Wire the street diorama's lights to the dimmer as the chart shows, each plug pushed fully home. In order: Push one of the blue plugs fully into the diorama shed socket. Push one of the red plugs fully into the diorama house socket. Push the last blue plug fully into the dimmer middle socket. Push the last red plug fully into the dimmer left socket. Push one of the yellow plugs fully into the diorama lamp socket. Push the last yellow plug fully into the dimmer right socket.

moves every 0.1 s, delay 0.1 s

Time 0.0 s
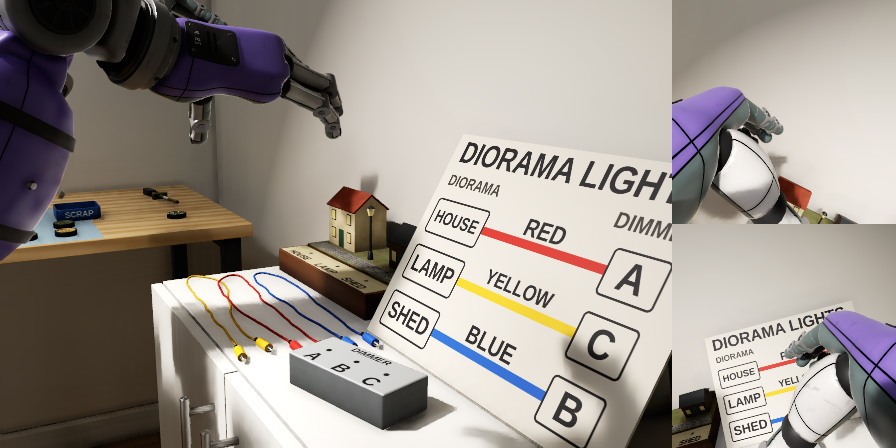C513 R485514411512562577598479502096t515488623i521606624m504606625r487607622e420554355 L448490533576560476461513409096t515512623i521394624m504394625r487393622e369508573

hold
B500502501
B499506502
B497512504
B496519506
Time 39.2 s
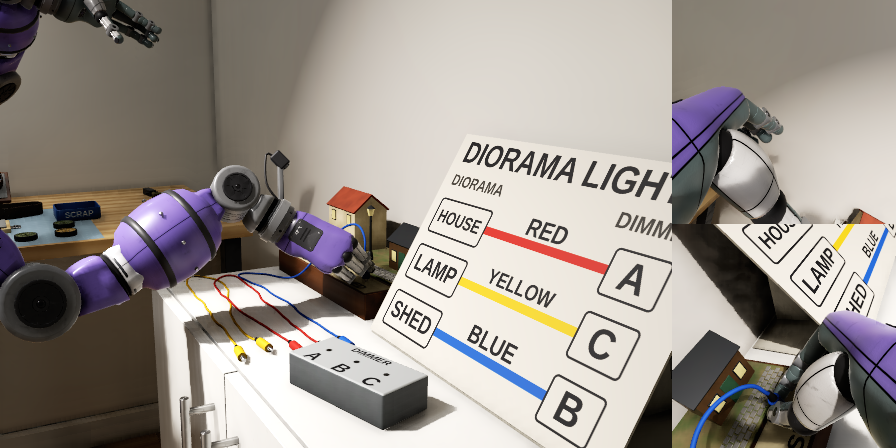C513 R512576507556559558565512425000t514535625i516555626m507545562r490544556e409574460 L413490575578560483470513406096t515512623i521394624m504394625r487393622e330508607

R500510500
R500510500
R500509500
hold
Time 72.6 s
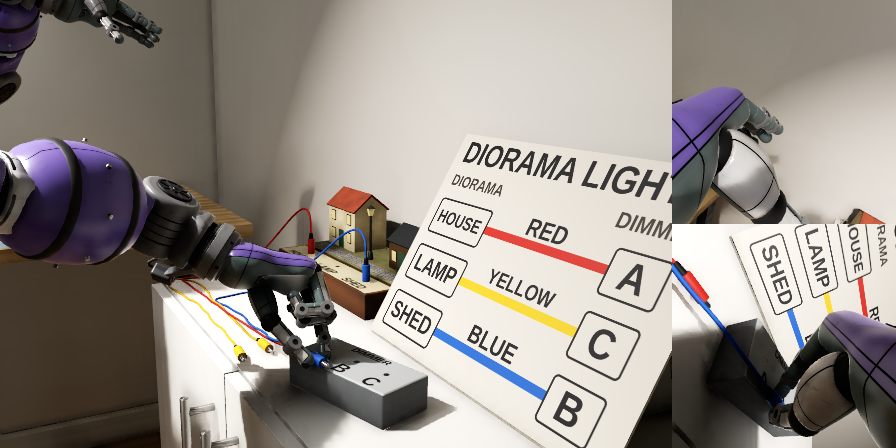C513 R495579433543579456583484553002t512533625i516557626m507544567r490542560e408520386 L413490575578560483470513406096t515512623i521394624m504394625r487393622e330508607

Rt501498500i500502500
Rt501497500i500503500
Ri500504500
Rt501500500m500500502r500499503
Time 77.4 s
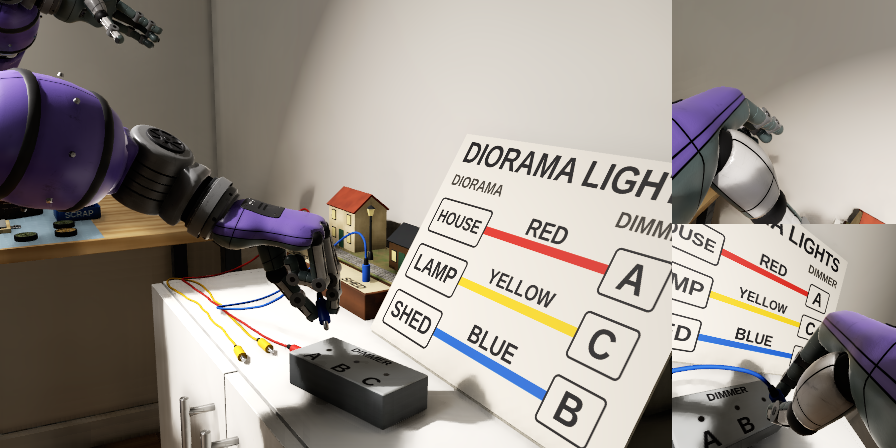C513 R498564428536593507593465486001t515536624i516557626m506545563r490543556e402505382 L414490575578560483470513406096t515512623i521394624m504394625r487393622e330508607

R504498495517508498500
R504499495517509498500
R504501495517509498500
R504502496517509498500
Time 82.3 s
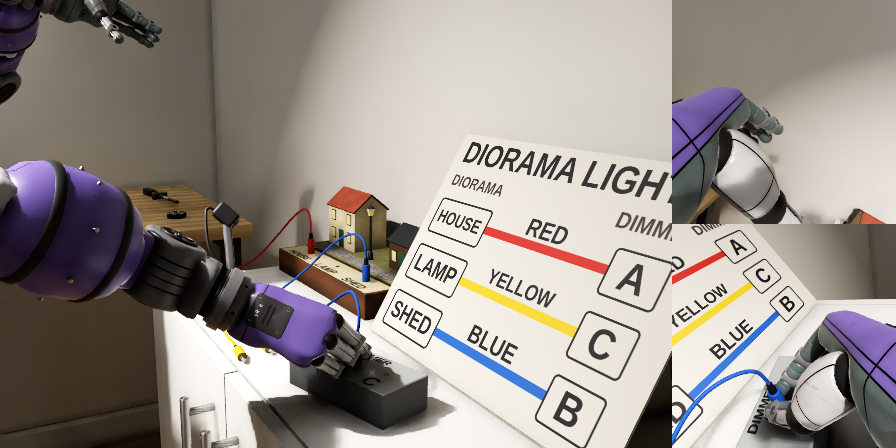C513 R506578432557560556571499429002t517535624i517559626m506545563r490543556e407518385 L413490575578560483470513406096t515512623i521394624m504394625r487393622e330508607

Rt499494500i499505499m500500502r500499502
Rt498495500i498506499r500499505
Rt498497500i499504499m500499507r500499505
R500500500m500497506r500499506
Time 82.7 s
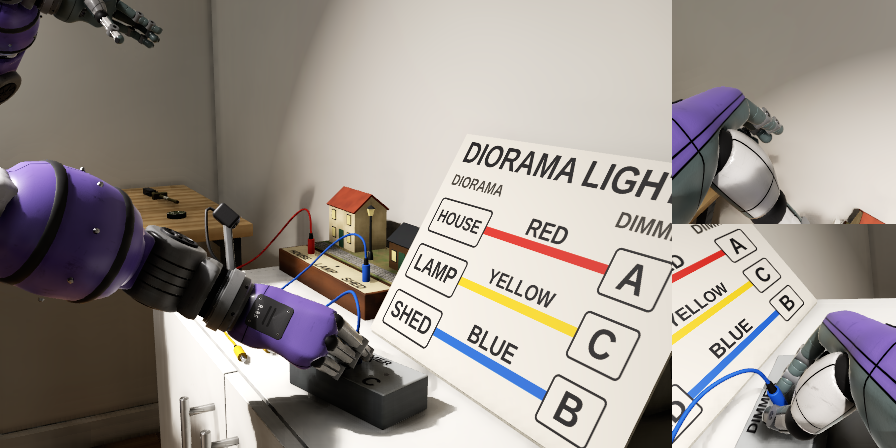C513 R506578432557560556571499429009t517530624i516563625m506545564r490542558e407518385 L413490575578560483470513406096t515512623i521394624m504394625r487393622e330508607

R499499499t499500500m500499507r500499505
R494494496m500500505r500499504
R489489493499500500500
R487487494493496500500
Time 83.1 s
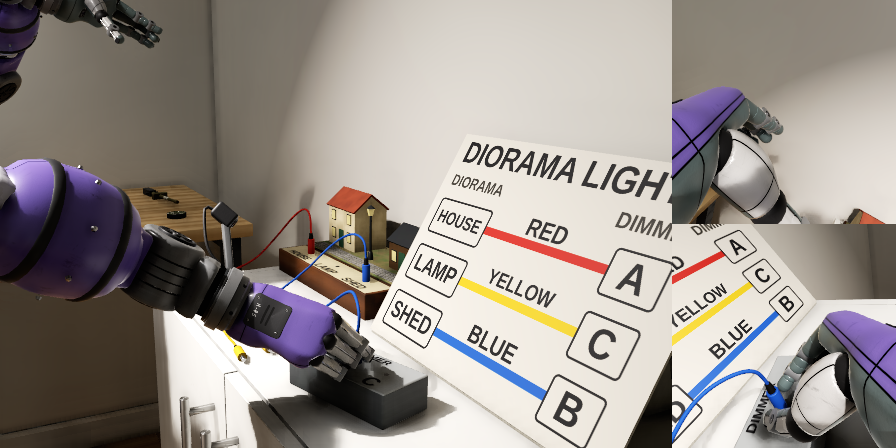C513 R505577432557560556571499429009t515529624i516565625m506543572r490541565e406516384 L414490575578560483470513406096t515512623i521394624m504394625r487393622e330508607

R487488498487491500500m500500501r500500501
R488488502484489500500
R489490504484489501500
R490491507484489501500
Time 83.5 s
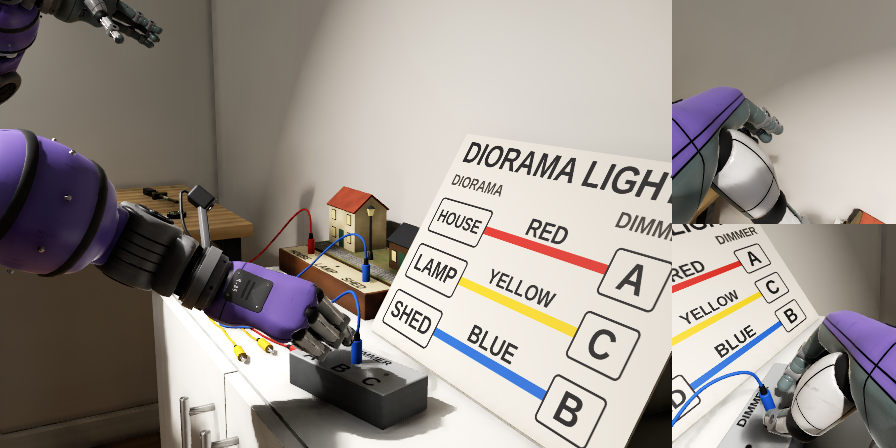C513 R499572430552568551577488437009t515529624i516565625m507543574r490540566e402509382 L414490575578560483470513406096t515512623i521394624m504394625r487393622e330508607

R491492509483489500500
R492493510483489500500e496496498
R492494511484489500500e498499499
R493494512484489500500
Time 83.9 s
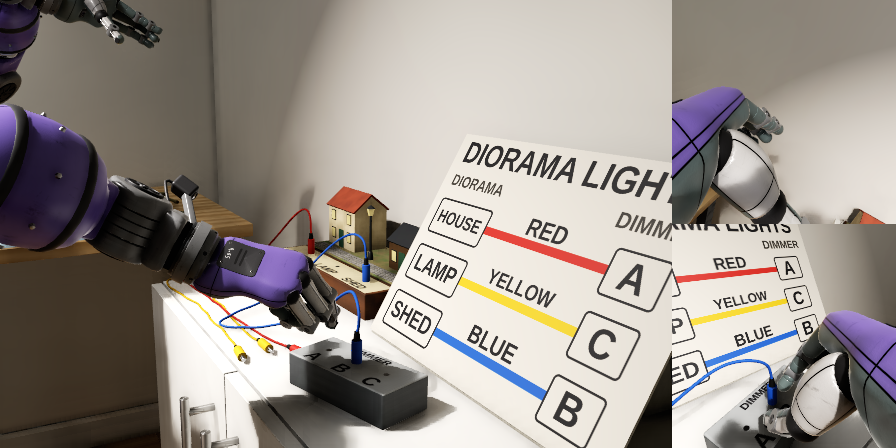C513 R495570433544580541586475455009t515529624i516565625m507543574r490541566e401506381 L414490575578560483470513406096t515512623i521394624m504394625r487393622e330508607

R493495513484489500500
R493498514484489500500
R494497515484489500500
R494498515484489500500
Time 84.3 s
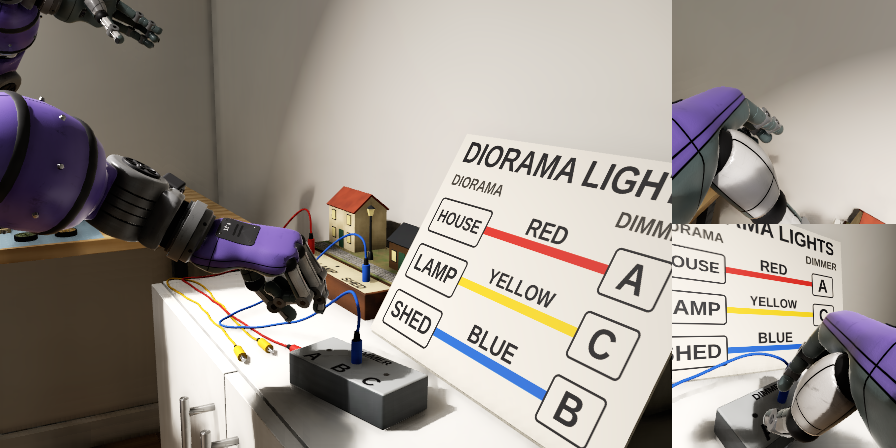C513 R492568438539588527591467476009t515529624i516565625m507543574r490541566e401506381 L414490575578560483470513406096t515512623i521394624m504394625r487393622e330508607

R495499515483489500500
R495500515483489500500
R495501516484489500500
R496501516484489500500
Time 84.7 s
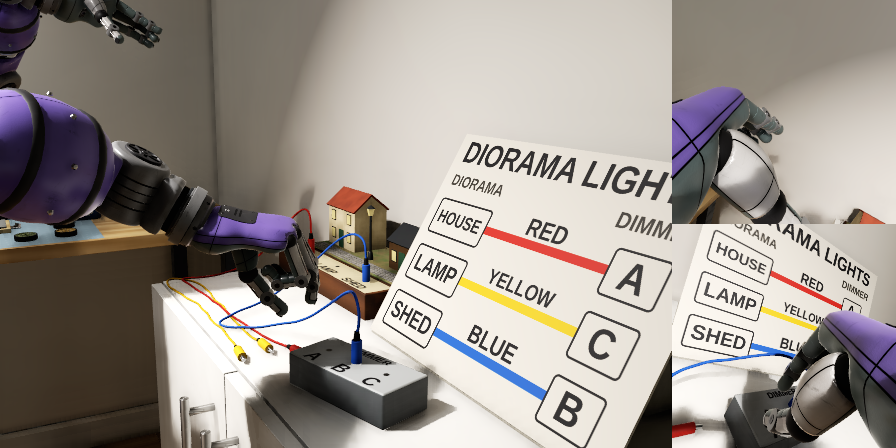C513 R489567444537592511593463500009t515529624i516565625m507543574r490541566e403509382 L414490575578560483470513406096t515512623i521394624m504394625r487393622e330508607

R496502516484489500500
R497503517483489500500
R498504516484489500500
R498506515484489500500
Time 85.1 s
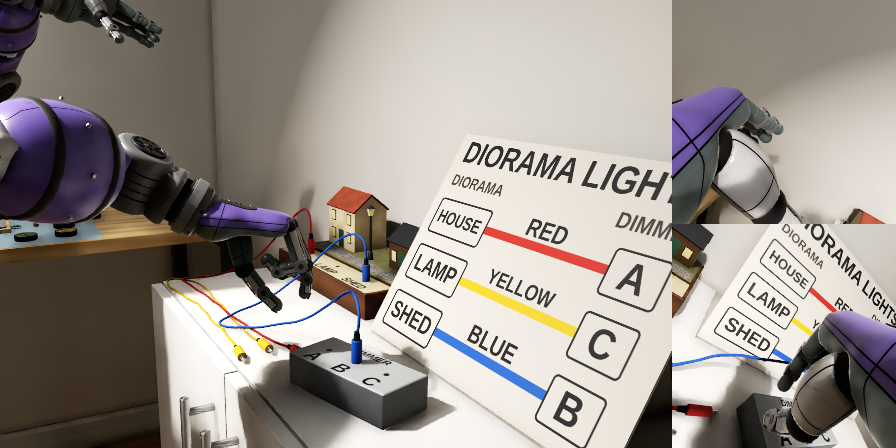C513 R487568450537593495591466523009t515529624i516565625m507543574r490541566e407515385 L413490575578560483470513406096t515512623i521394624m504394625r487393622e330508607

R498506515483489500500
R499507515483489500500
R500509515484489500500
R501511514484489500500
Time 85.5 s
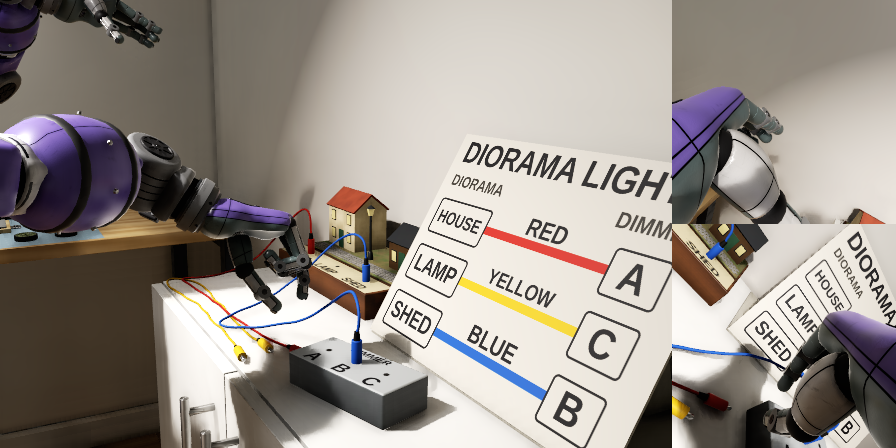C513 R487571456539590478585474545009t515529624i516565625m507543574r490541566e411523389 L414490575578560483470513406096t515512623i521394624m504394625r487393622e330508607

R502513513484490500500
R503517511485490500500
R504518509486491500500
R503512506491494500500
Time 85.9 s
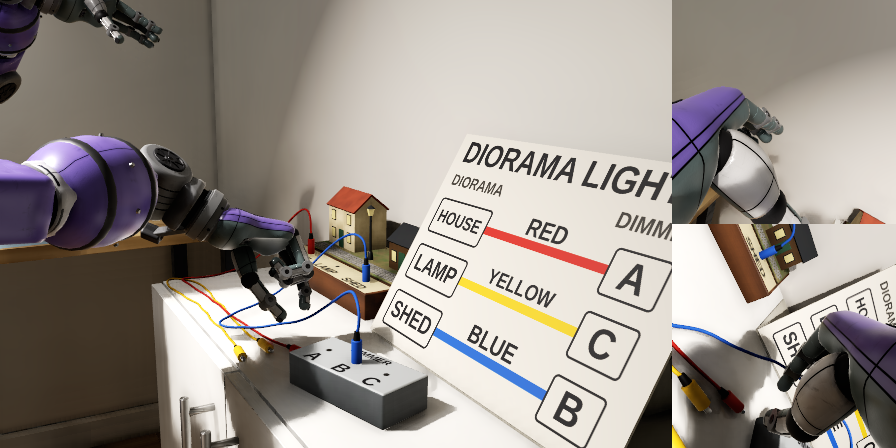C513 R488576461544583465577486562009t515529624i516565625m507543574r490541566e415531395 L414490575578560483470513406096t515512623i521394624m504394625r487393622e330508607

hold
hold
hold
R500511499500502500500
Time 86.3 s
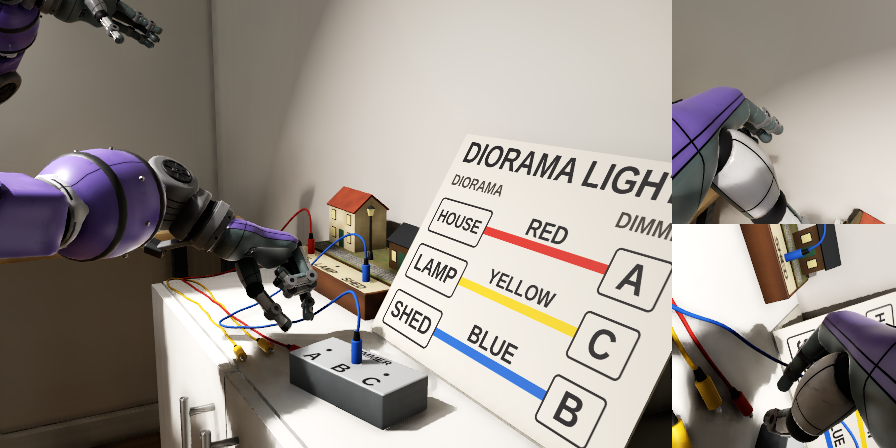C513 R488579462546580460573492567009t515529624i516565625m507543574r490541566e417534397 L414490575578560483470513406096t515512623i521394624m504394625r487393622e330508607

R501522499500504500500
R500523500500504500500
R500517500
R500511499
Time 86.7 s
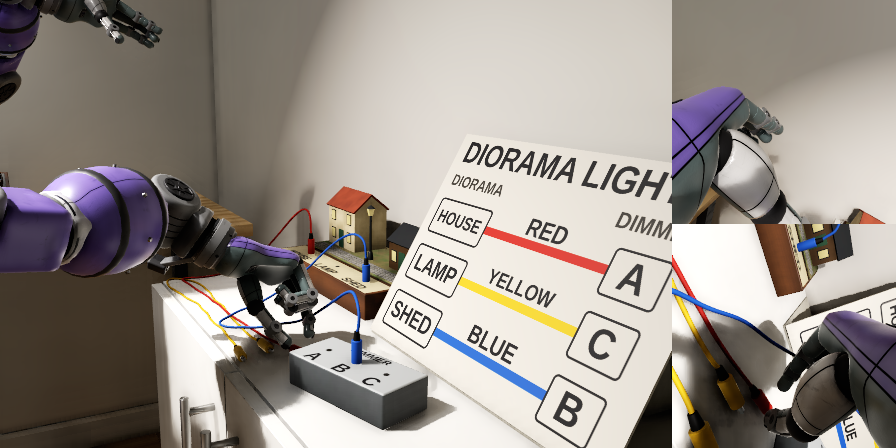C513 R489586462544580459576492564009t515529624i516565625m507543574r490541566e417537399 L414490575578560483470513406096t515512623i521394624m504394625r487393622e330508607

R500508500
R500505501
R500504500
hold
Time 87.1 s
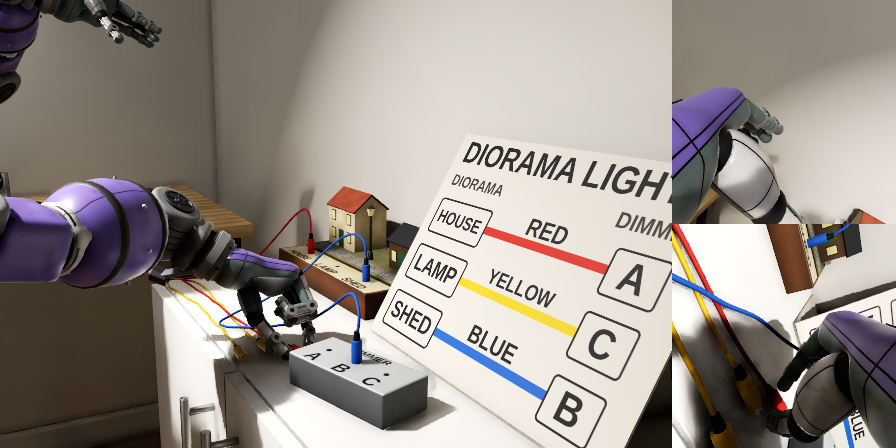C513 R488589462544580458576491564009t513529624i516565625m507543574r490541566e417539399 L413490575578560483470513406096t515512623i521394624m504394625r487393622e330508607

Rt503503500i500499500
Rt503505500i500496500
hold
Rt503505500i500496500
Rt503505500i500496500
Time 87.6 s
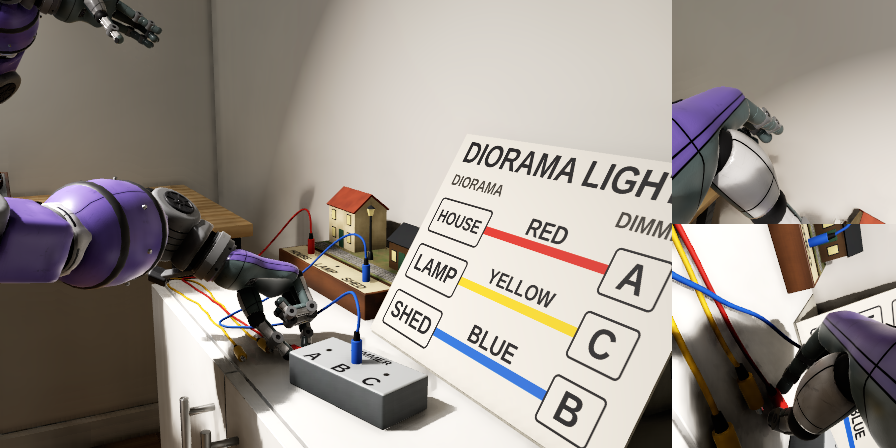C513 R488589462544580458576492564005t512532624i516562625m507543574r490541566e417539399 L413490575578560483470513406096t515512623i521394624m504394625r487393622e330508607

Rt503505500i500496500
Rt503506500i500496500
Rt503506500i500495500
Rt503504499i500498499
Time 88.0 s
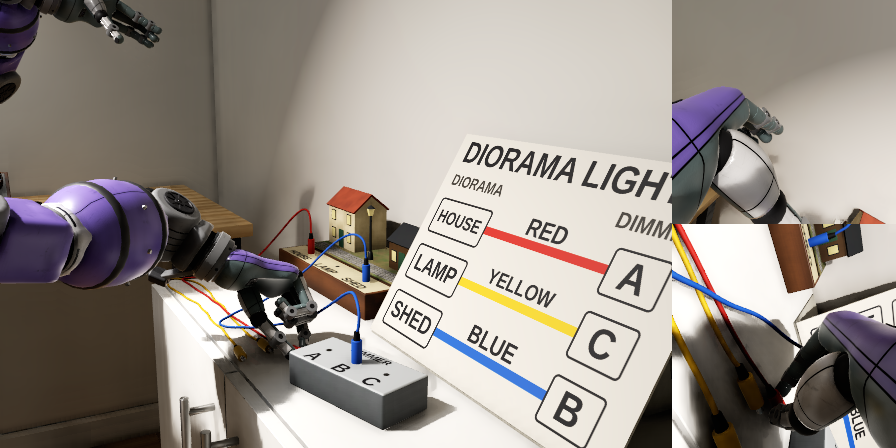C513 R488589462544579458576491564001t512535625i516558626m507543574r490541566e417539399 L413490575578560483470513406096t515512623i521394624m504394625r487393622e330508607

Rt504507498i501494498m500500498r500500497
Rm500500497
Rt504509498i501493498m500500497r500500497
Rm500500497r500500497
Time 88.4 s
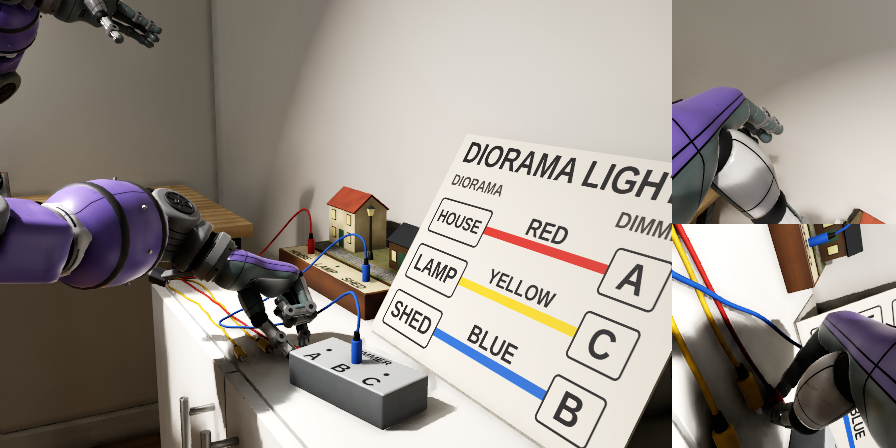C513 R489589462544579458576491564000t512536625i516557625m507543571r490541563e416539399 L413490575578560483470513406096t515512623i521394624m504394625r487393622e330508607

hold
Rm500500497r500500497
Rt504510497i502492497m500500497r500501498
R501497499t504512497i502489497m500500497r500501497
R501490498t504512496m500500497
R502481494501499499500t503510497i501490497m500500497r500501498
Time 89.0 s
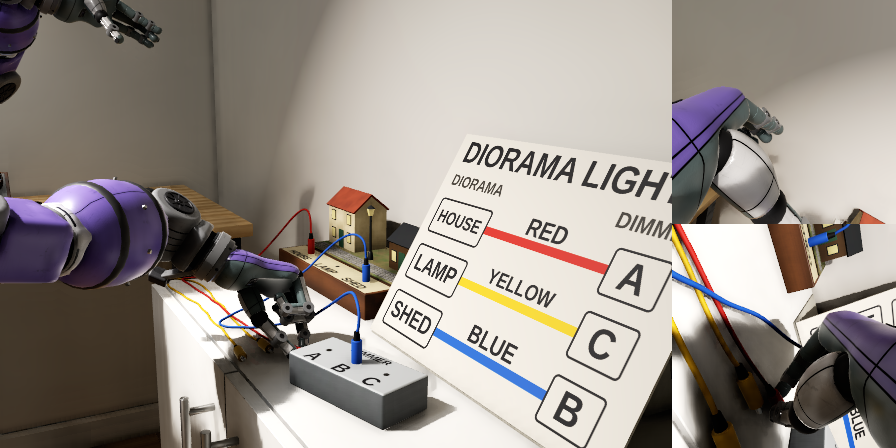C513 R489589461544580458576492564000t513536625i516557625m507544567r490541559e416539399 L413490575578560483470513406096t515512623i521394624m504394625r487393622e330508607

R502475488501498499500t502507498i501493498m500501498
R504474479501497499500t502506498i501494498m500501500
R506474472502497498500m500500502r500500501
R507479465502496498500r500499502
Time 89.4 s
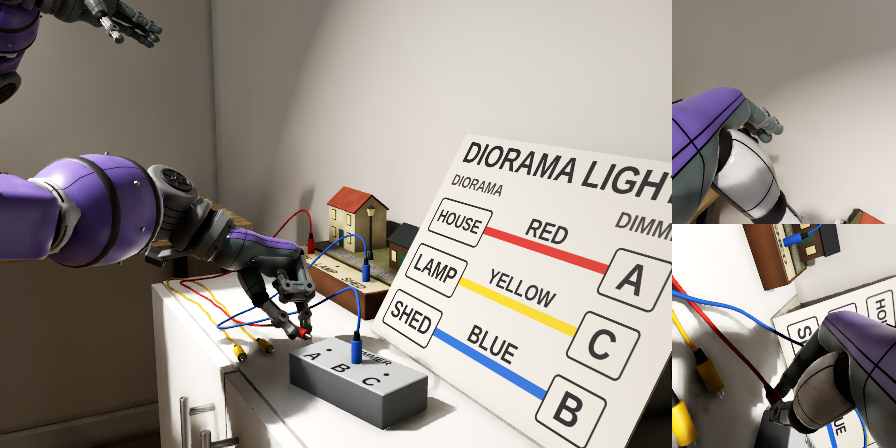C513 R490579457546579460575490566000t513536625i517557626m507544565r490542557e415531394 L414490575578560483470513406096t515512623i521394624m504394625r487393622e330508607

R507485463502496498500i500495498
R508494462502497498500m500500501
R508501462502497498500r500500501
R506508471
